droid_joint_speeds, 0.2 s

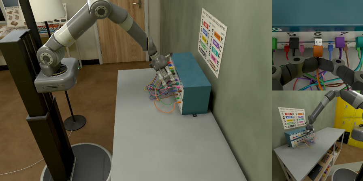R joints 9 47 28 100 106 -31 2, 747 102 155, 51 -7 -86, -10 -99 2, 0, tips 0 -11 159, 30 111 168, 0 9 162, -30 110 168. Torso joints 890. Base. Camera 477 -1133 893, 3 83 -55, 100 -7 -5

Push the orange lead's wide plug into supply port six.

[-0.25, -0.03, -0.33, 0.29, -1.62, 0.14, 1.68, 1.00, 0.000, 0.000, 0.000, 0.000, 0.000, 0.000, 0.000, 0.000, 0.000, 0.000, 0.000, 0.000, -0.001, 0.000, 0.000, 0.00]
